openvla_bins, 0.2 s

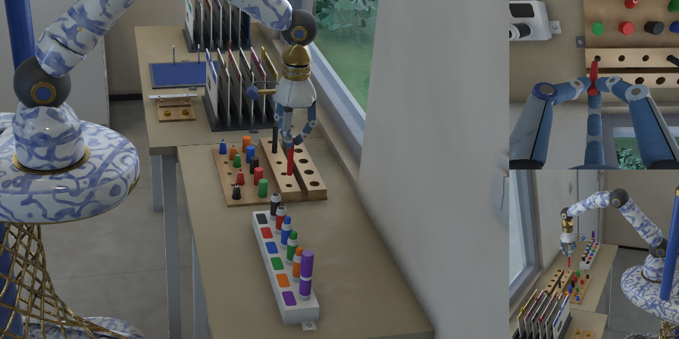R 80 -66 1585, -4 87 50, 34 -46 82, 7, tips 0 -13 146, 9 5 146, -9 6 146. Base. Camera 867, 3 -87 -49

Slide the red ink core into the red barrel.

125 122 94 128 128 128 0 128 128 128 128 128 128 128 128 128 128 128 128
